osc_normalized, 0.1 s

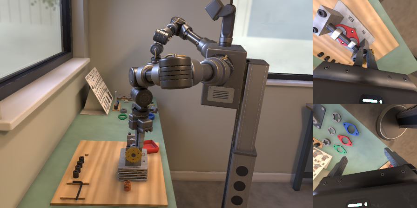R 446 -218 1146, 0 0 -100, -92 39 0, 110. L 352 445 1033, 0 0 -100, -75 66 0, 12. Base. Camera 88 1431 1533, 19 -93 -30, -97 -22 6

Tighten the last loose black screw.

[0.000, 0.000, 0.000, 0.000, 0.000, 0.000, -1.00, 0.000, 0.000, 0.000, -0.001, 0.001, 0.172, 1.00, 0.000, 0.000, 0.000]
